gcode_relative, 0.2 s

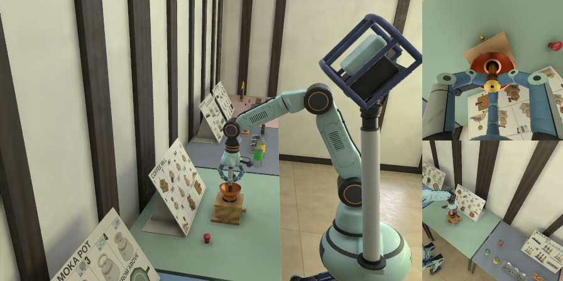R 450 31 168, 0 0 -100, 71 71 0, 20, tips 0 -19 131, 15 8 131, -15 10 131. Base. Camera 74 1262 855, 33 -87 -36, -93 -37 3

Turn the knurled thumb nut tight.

G91 G1 X0.0 Y0.0 Z0.0 A0.0 B0.0 C-22.4 S5.1
